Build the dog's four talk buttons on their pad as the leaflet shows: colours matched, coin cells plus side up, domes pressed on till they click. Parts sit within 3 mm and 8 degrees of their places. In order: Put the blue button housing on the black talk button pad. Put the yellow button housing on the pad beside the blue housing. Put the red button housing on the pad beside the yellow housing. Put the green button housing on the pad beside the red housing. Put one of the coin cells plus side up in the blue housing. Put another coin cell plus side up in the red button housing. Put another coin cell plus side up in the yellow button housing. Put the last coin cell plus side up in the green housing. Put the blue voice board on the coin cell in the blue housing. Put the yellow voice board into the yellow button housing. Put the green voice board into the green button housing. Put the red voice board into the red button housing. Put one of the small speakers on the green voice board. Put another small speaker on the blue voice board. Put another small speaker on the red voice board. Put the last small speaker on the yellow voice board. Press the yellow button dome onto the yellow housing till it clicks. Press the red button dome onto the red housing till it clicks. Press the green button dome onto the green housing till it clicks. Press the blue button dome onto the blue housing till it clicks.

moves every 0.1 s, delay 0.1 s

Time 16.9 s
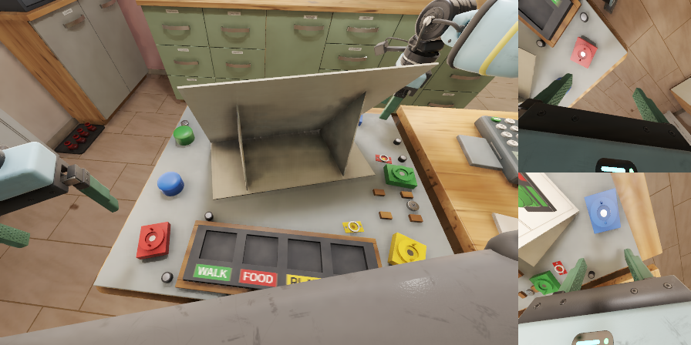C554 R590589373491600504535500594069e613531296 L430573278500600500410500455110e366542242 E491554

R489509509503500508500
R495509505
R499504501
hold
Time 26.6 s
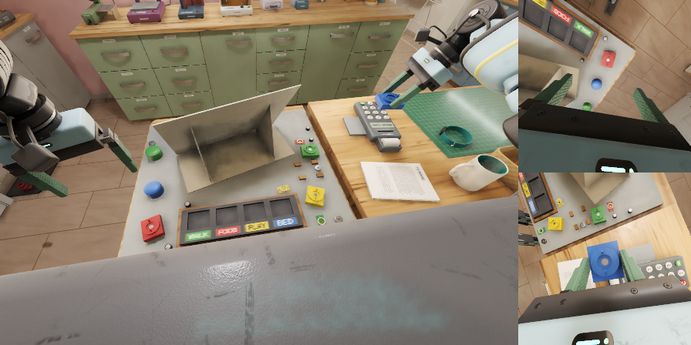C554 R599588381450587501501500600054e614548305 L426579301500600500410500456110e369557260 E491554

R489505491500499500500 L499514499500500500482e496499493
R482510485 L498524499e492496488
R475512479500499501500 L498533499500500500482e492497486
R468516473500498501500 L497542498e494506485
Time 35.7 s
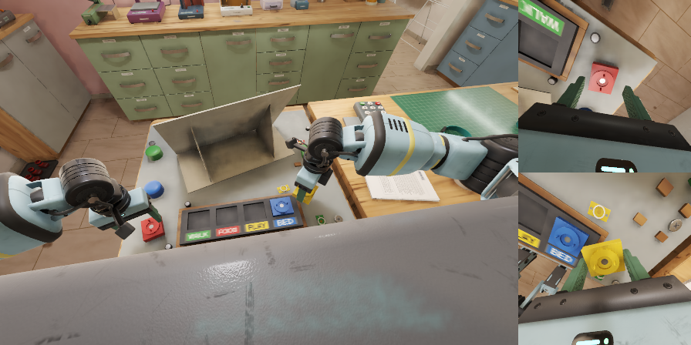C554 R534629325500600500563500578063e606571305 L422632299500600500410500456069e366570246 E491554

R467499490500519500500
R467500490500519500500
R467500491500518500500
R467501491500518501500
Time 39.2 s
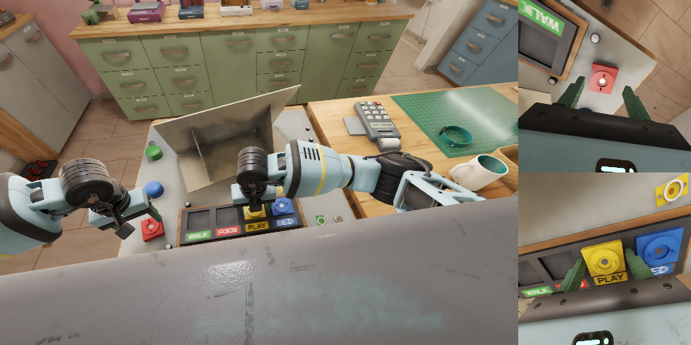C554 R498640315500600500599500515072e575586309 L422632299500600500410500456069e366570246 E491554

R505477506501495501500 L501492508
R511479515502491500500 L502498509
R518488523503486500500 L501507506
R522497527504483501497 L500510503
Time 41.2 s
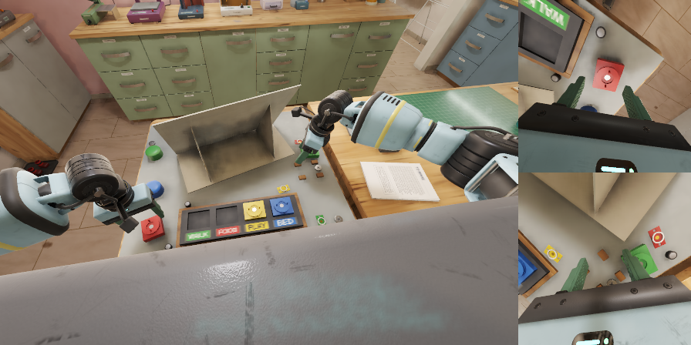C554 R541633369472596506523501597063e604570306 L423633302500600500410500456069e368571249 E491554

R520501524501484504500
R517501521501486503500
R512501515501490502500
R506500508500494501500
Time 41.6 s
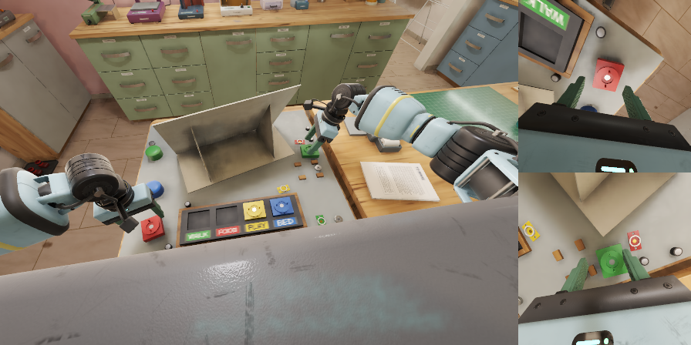C554 R549633378466594500501501600063e598570309 L423633302500600500410500456069e368571249 E491554

hold
hold
R501501500
hold
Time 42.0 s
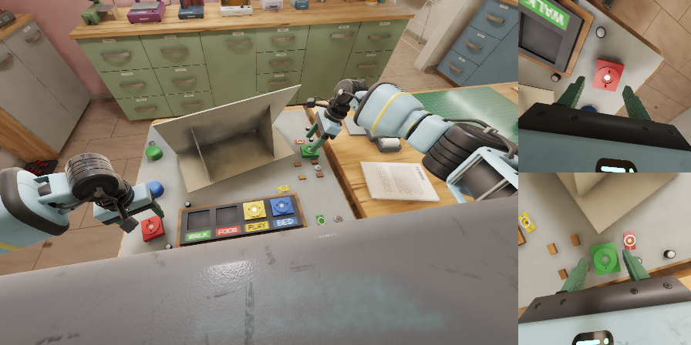C554 R550633379466594498497501600063e597569310 L423633302500600500410500456069e368571249 E491554

L499503500
L498509498
L497515497
L498519497
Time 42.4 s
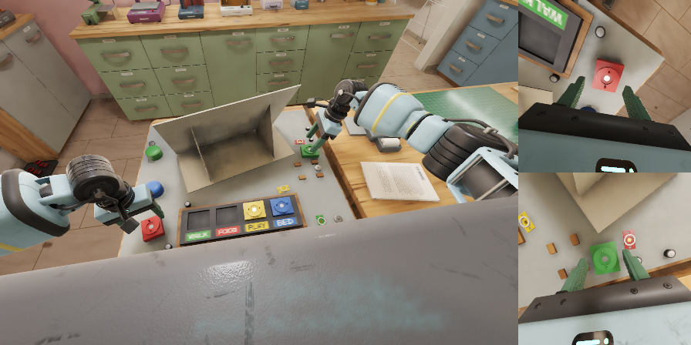C554 R550634379466594498497501600063e597570310 L423635301500600500410500456069e368572248 E491554

L499519498
L500516499
L500511500
L500506500
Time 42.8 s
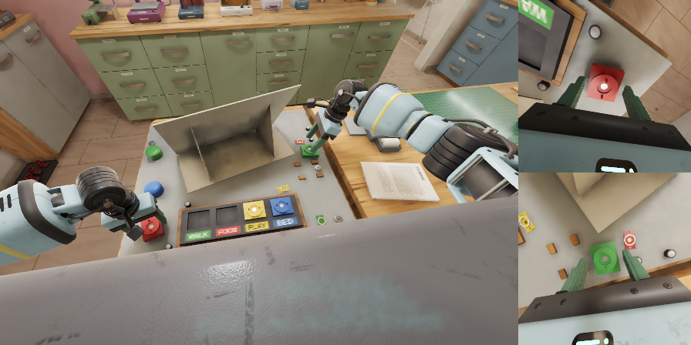C554 R550634379466594498497501600063e597569310 L422643301500600500410500456069e368575247 E491554

hold
hold
L500500500500500500479
hold
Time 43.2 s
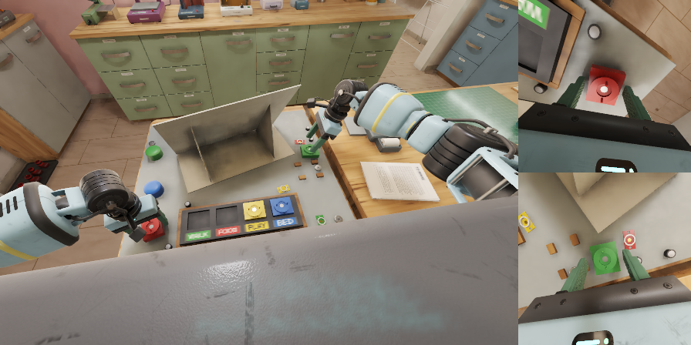C554 R550634379466594498497501600063e597569310 L422644301500600500410500456068e369575247 E491554

hold
hold
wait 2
L500493500500498500490
L501485500500495500500
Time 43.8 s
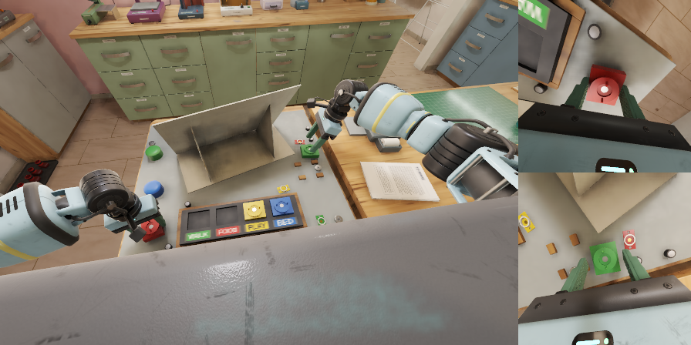C554 R550634379466594498497501600063e597570310 L422644301500600500410500456054e368575247 E491554

L505477501500489500500
L511473502500483500500
L519474503500482500500
L525480504499482500500
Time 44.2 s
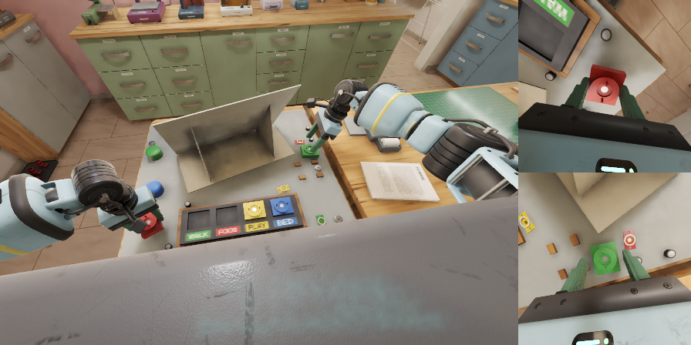C554 R550634379466594498497501600063e597569310 L426633301500600501421500439054e369573250 E491554

L530487505499481500500
L532493506500481500500
L533497506500481499500
L533499505500481499500e521510522
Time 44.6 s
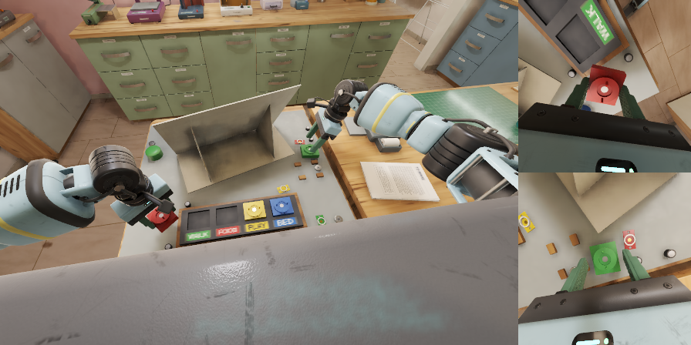C554 R550634379466594498497501600063e597569310 L439628304500600500441500419054e377578260 E491554

L533500505500482500500
L533500506500482500500
L534500506500481499500
L534500505500481499500
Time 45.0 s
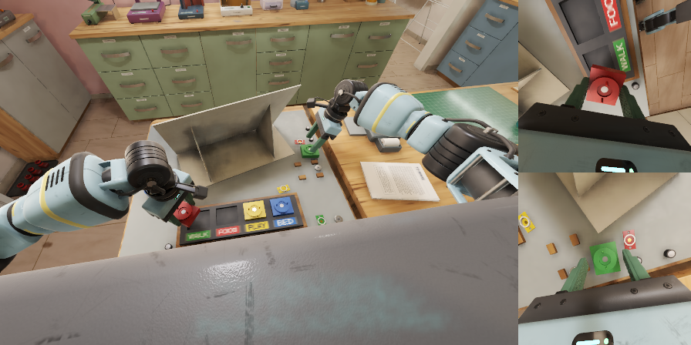C554 R550634379466594498497501600063e597569310 L454628306500600500466500406054e388583270 E491554

L534501505500481500500e526503521
L533503505500481500500e525500521
L532505506500482500500e527505515
L530510505500482499500
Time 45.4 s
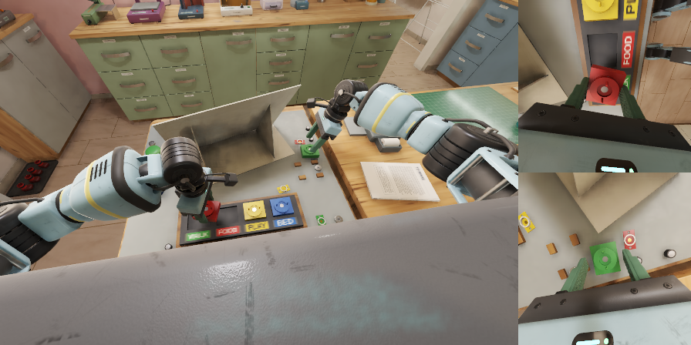C554 R550634379466594498497501600063e597569310 L468629308500600500495500400054e401585278 E491554

L522514504500484499500
L512518502500488500500
L505512501
L501505500
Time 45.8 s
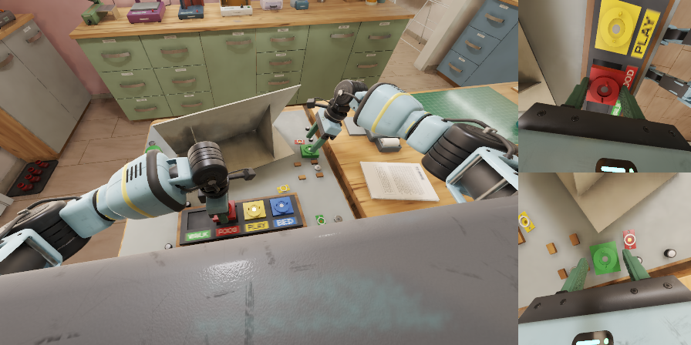C554 R550634379466594498497501600063e597570310 L477635310500600500516500401054e407590279 E491554

hold
L500500500500499500500
L500500500
hold
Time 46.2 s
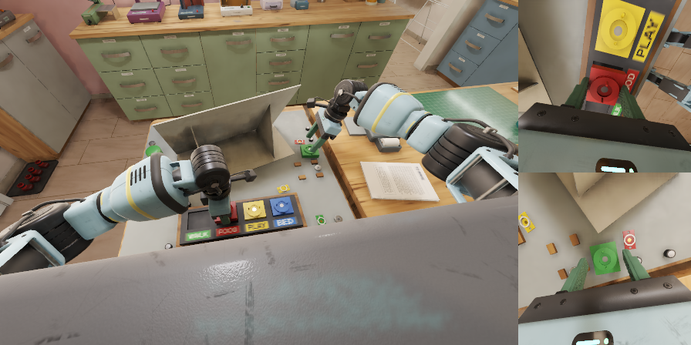C554 R550634380466594498497501600063e597570310 L477636310500600500517500401054e407590279 E491554

hold
L500503500
L501505501
L501507501
L500507500
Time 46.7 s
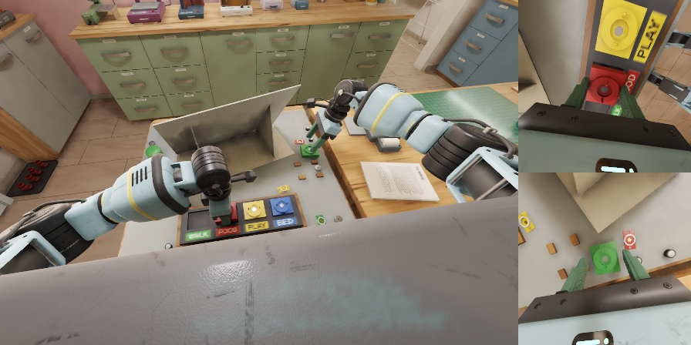C554 R550634380466594498497501600063e597570310 L477637311500600500517500401054e407590278 E491554

L500507499
L500506500
L500505500
L500504500
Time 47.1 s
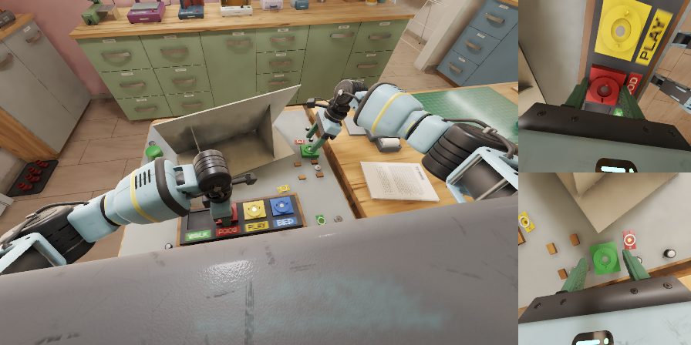C554 R550634380466594498497501600063e597570310 L477640311500600500517500401054e407591278 E491554

L500503500
hold
hold
R500504499
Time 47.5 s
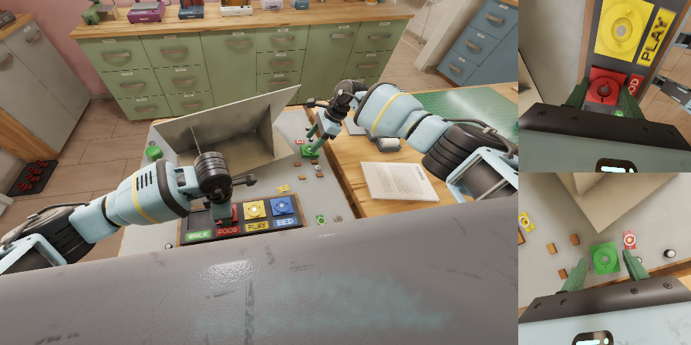C554 R550634380466594498497501600063e597570310 L477641310500600500517500401054e407592278 E491554

R501509499501501500500
R501514498
R501515499
R500513500
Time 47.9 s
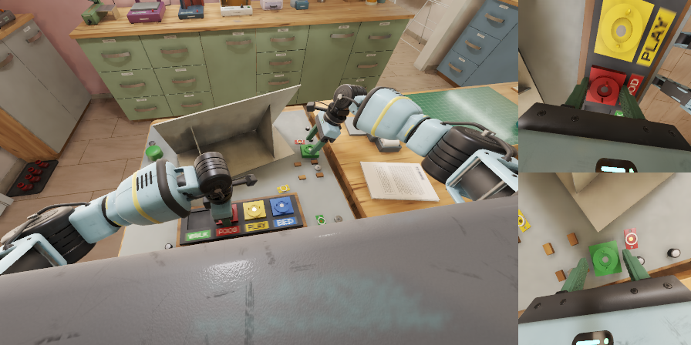C554 R550638379466594499498500600063e597572309 L477641310500600500517500401054e407592278 E491554

R500510500
R500506500
R500503500
hold
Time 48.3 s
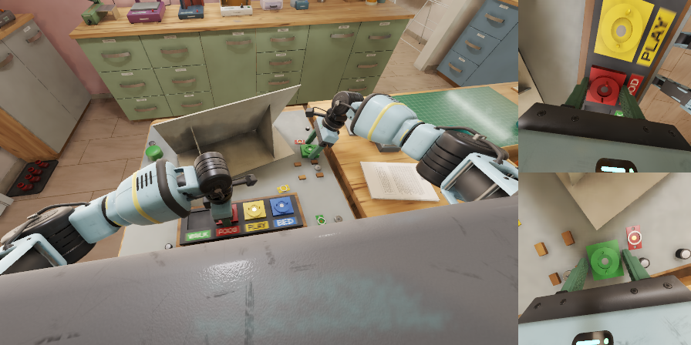C554 R550642379466594499498500600063e596573309 L477641310500600500517500401054e407592278 E491554

hold
R500500500500500500485 L500501500500500500510
L500501500500500500509
hold
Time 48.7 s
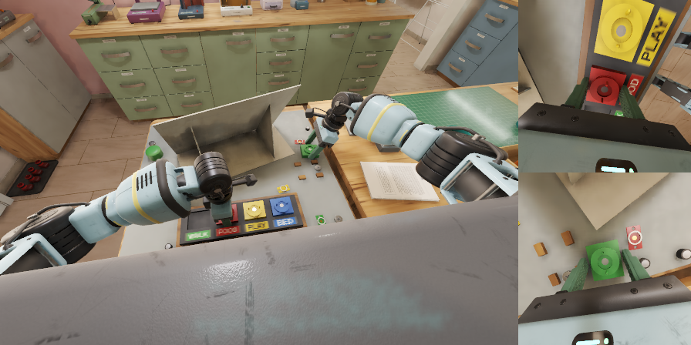C554 R550642379466594499498500600055e596573309 L477641310500600500517500401063e407592278 E491554

hold
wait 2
R500492500500500500490 L500493500500499500500
R500483498 L499485500500498500497
R499473490 L494474499500494500500
